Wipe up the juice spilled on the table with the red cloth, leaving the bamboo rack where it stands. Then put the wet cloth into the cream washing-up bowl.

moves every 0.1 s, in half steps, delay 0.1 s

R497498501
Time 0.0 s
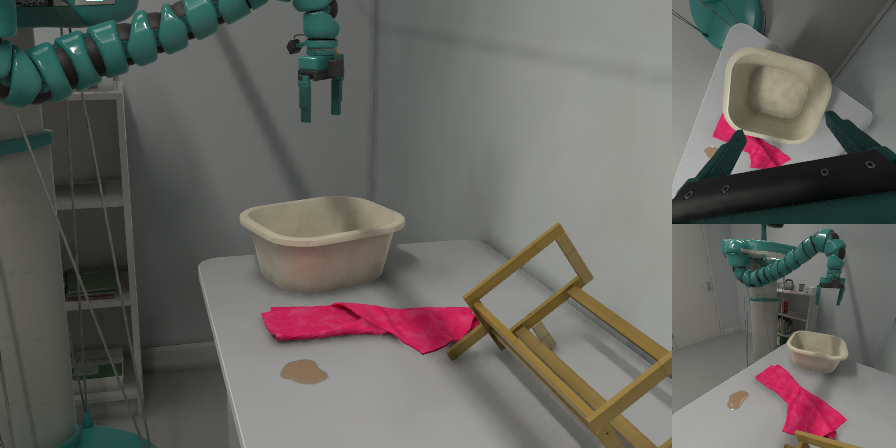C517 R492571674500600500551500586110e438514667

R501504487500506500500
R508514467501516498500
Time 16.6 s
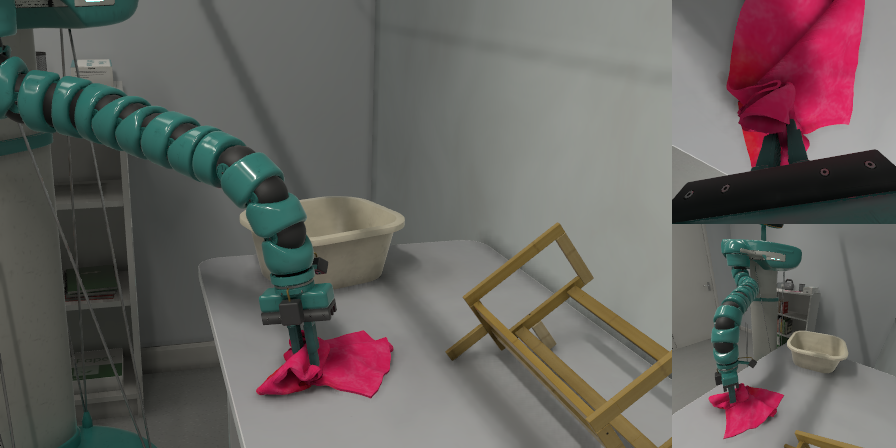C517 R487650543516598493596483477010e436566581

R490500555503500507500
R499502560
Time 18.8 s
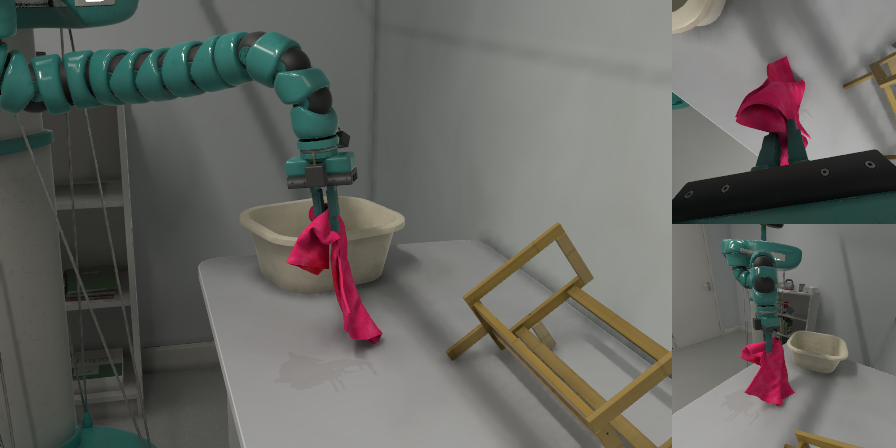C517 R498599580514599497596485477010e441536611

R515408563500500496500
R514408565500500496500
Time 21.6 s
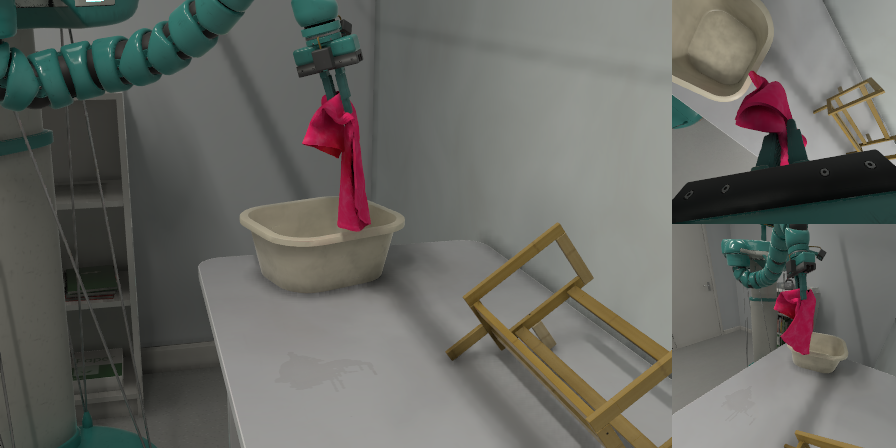C517 R503559610527596498594474476010e439518630

hold
hold
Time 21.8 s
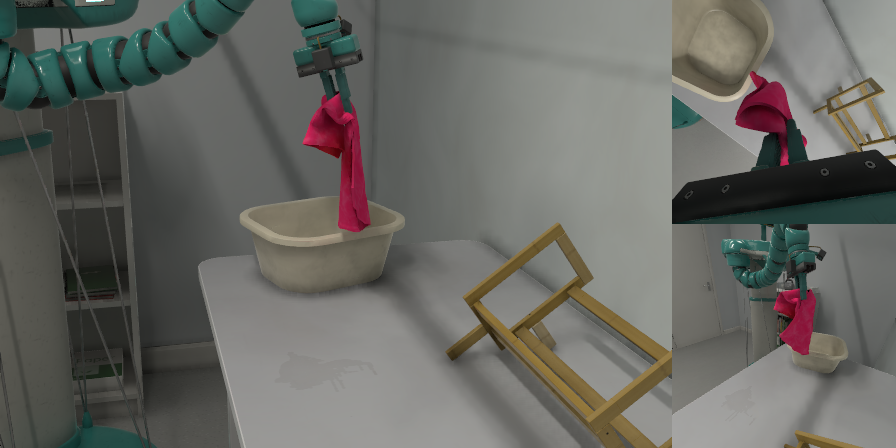C517 R503559610527596498594474476010e439518630

hold
hold
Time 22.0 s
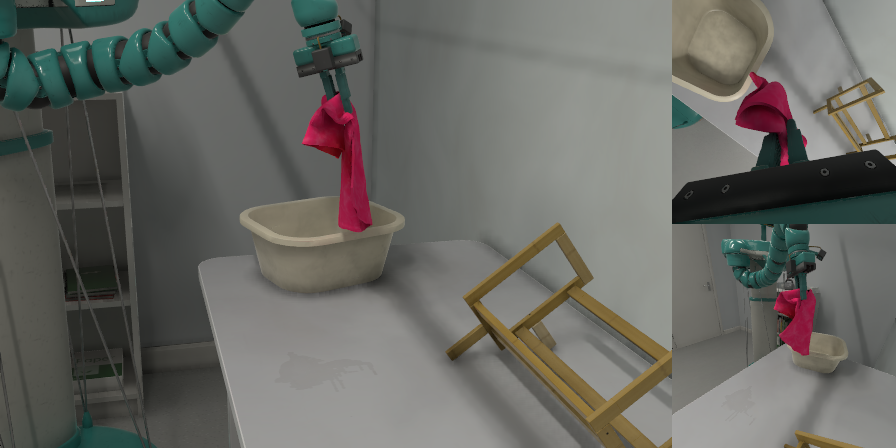C517 R503559610527596498594474476010e439518630

hold
hold
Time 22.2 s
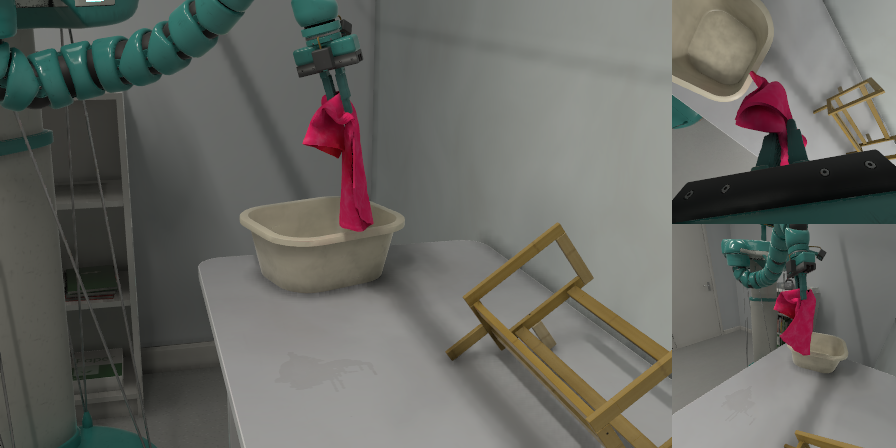C517 R503559610527596498594474476010e439518630

hold
hold
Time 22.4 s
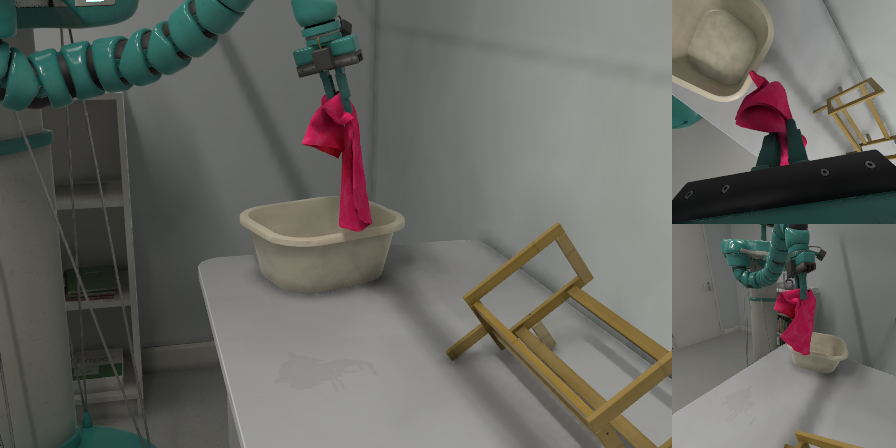C517 R503559610527596498594474476010e439518630

hold
hold
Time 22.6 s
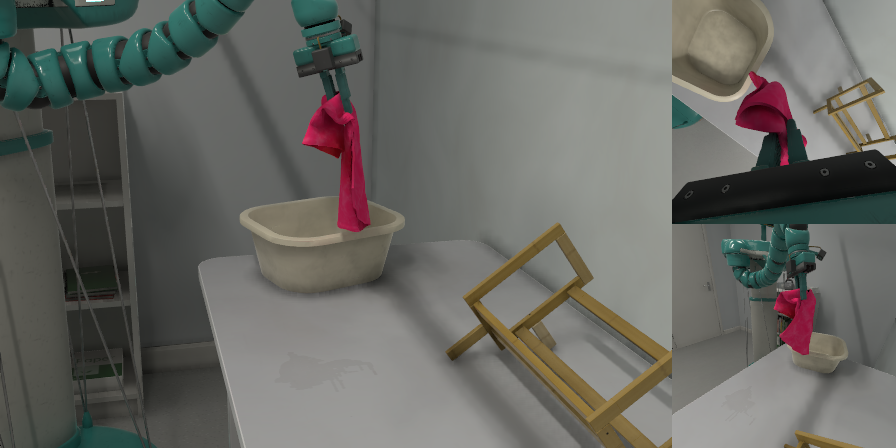C517 R503559610527596498594474476010e439518630

hold
hold
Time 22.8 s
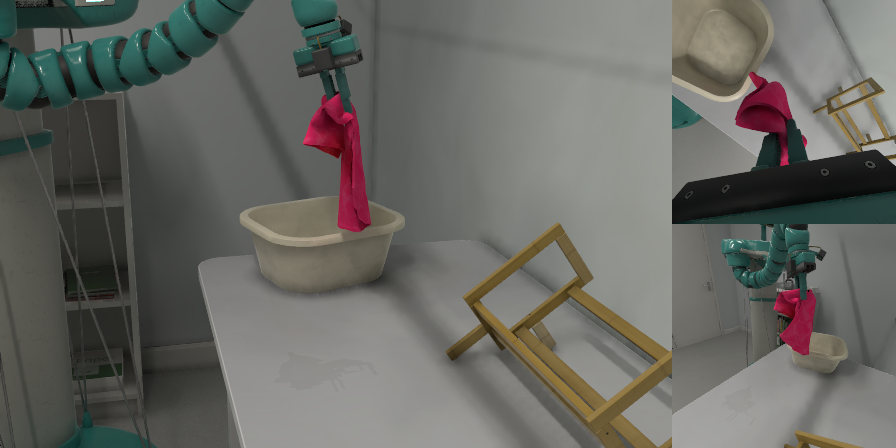C517 R503559610527596498594474476010e439518630

hold
hold
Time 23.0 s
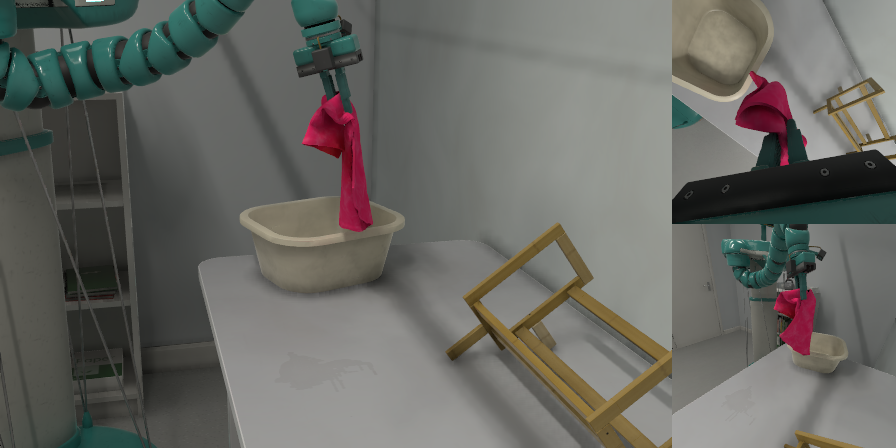C517 R503559610527596498594474476010e439518630

hold
R500498531503506499500
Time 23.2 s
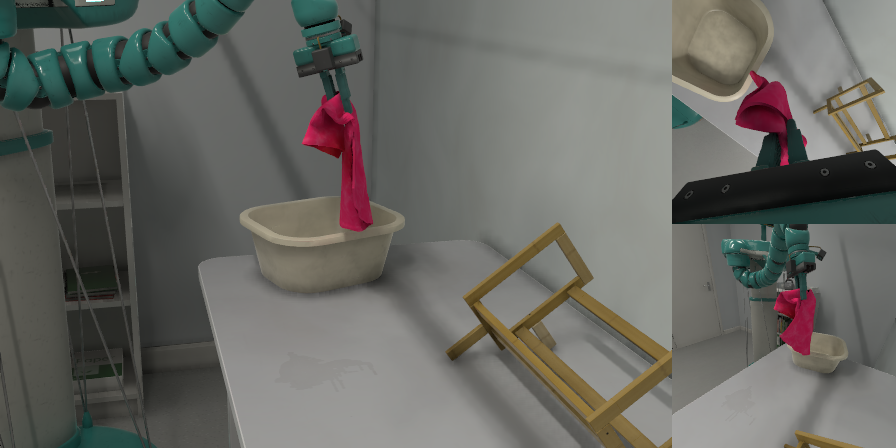C517 R503559610527596498594474476010e439518630

R499496563505514499500
R499494591508520498500
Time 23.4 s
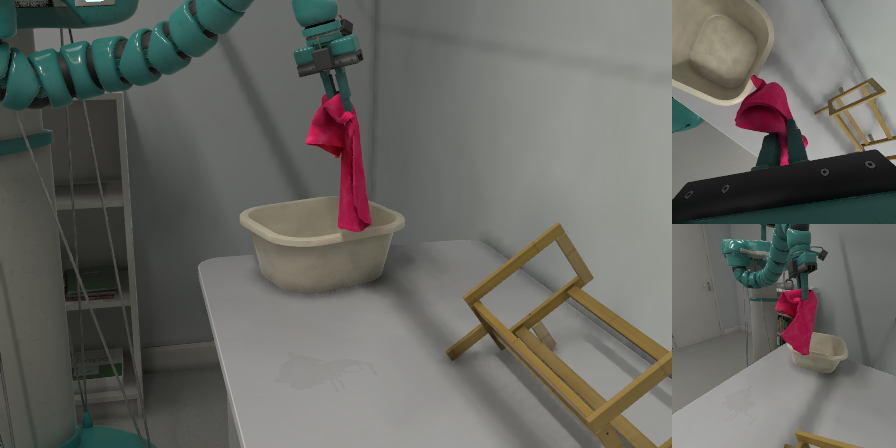C517 R503559616527596499592474471010e438518635

R496492603510524499500
R494492606512526500500
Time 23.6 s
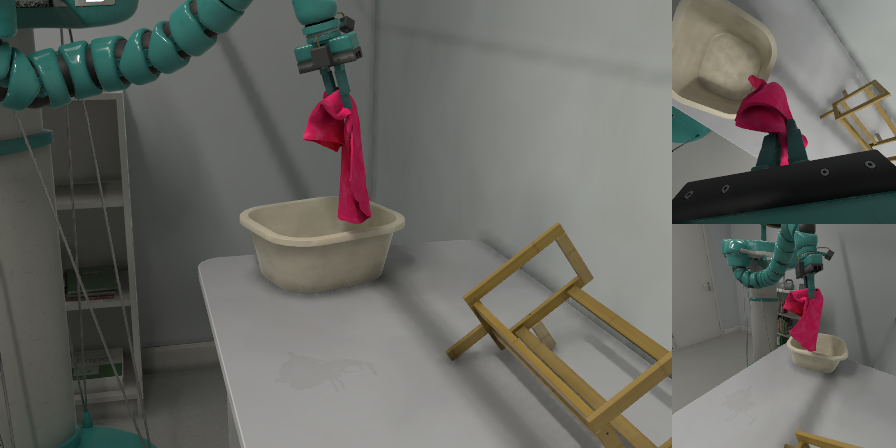C517 R502558627527596500589475462010e437518642

R491494607512526500500
R485494608513526501500
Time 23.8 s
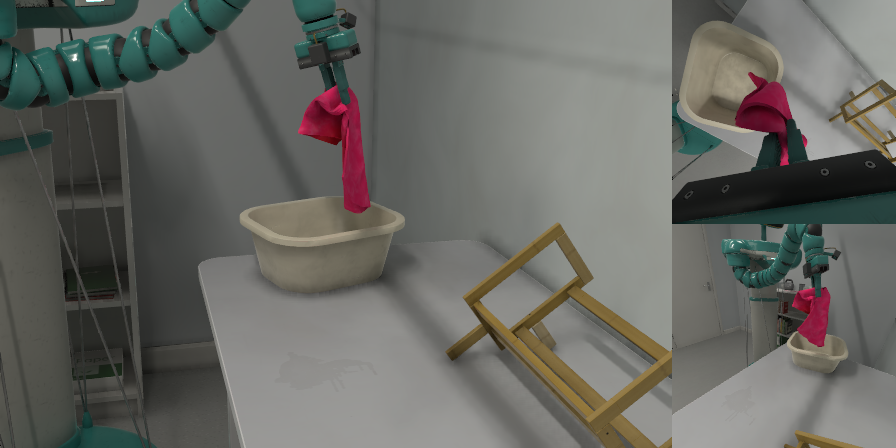C517 R502558639527596502585477453010e436517649

R481496608513526501500
R478504606512526503500
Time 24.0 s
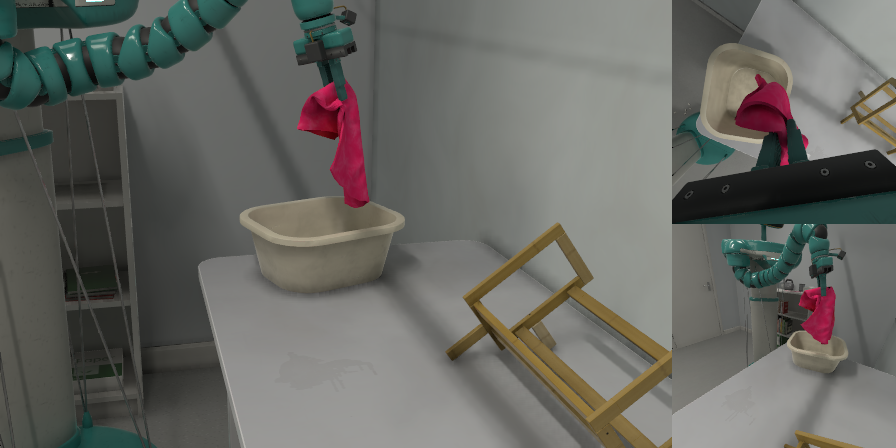C517 R500557650527596504580480444010e433517656

R476518598511526505500
R478546578507520507500
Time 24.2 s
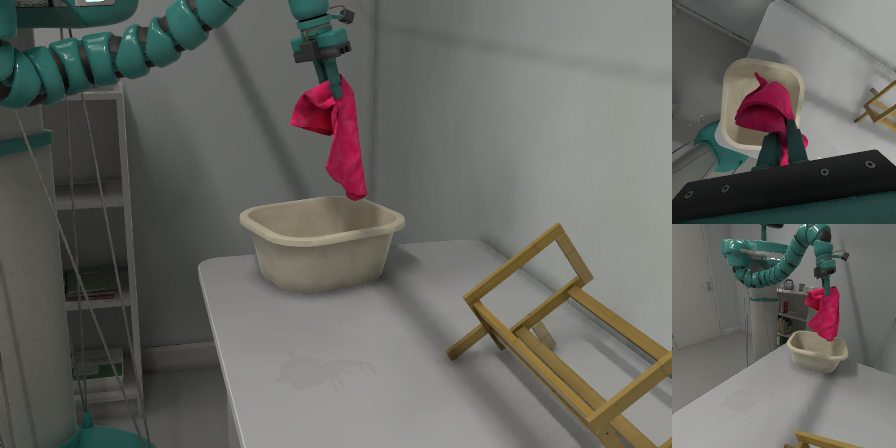C517 R497559661526597506575484436010e431518663

R482576552504514509500
R489596526501508510500
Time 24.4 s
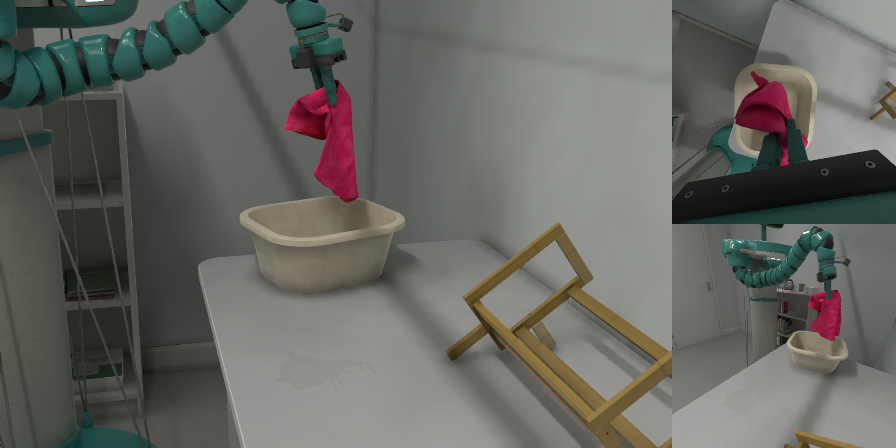C517 R496567667523597506572487431010e430522667

R491602506499504509500
R494600499498500508500
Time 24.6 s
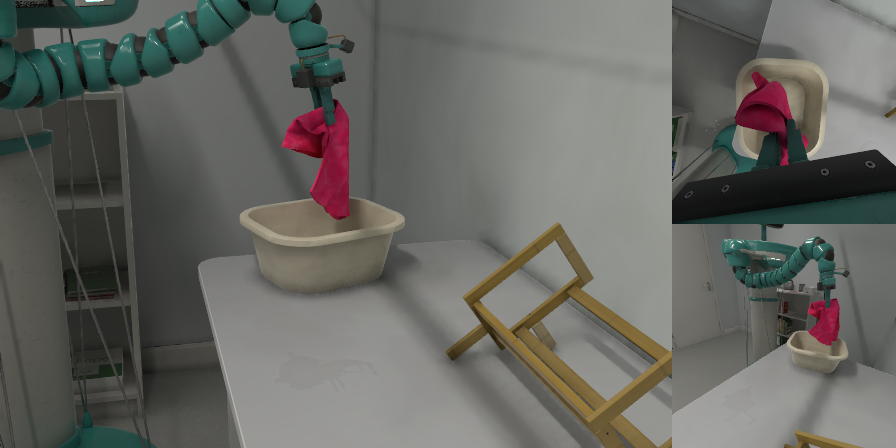C517 R495579668519598505571490430010e430528667

R496600500498500508500e502538501
R496600500498500508500
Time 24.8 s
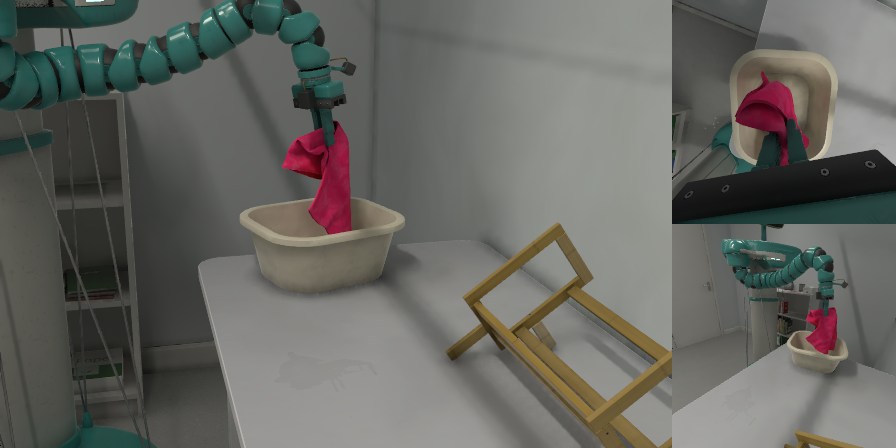C517 R495590668515599504572491431010e430533668

R497598498499500506500
R498598496499500506500
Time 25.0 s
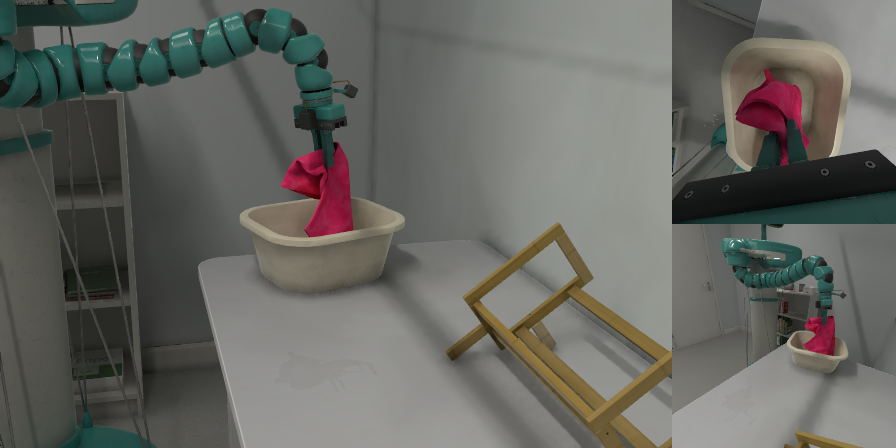C517 R495601668512599503572493431010e431537667

R495598497499500509500
R497598498498500508500
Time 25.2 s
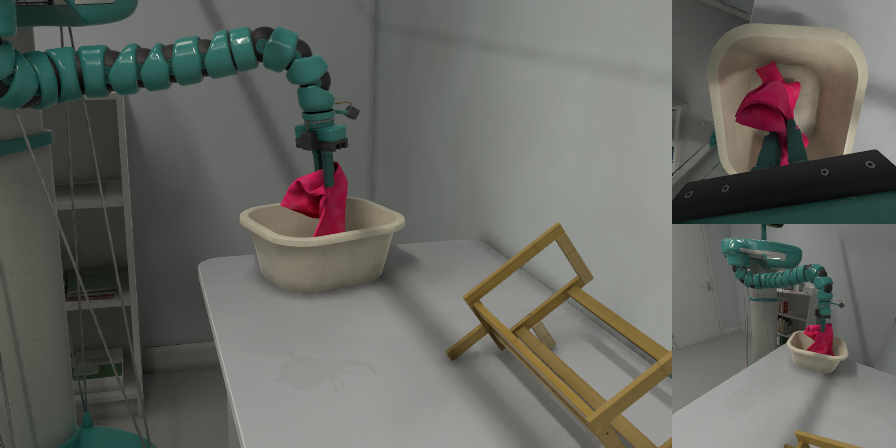C517 R494612668509600502572495431010e434542667

R497596498498500508500
R497594498500500507500
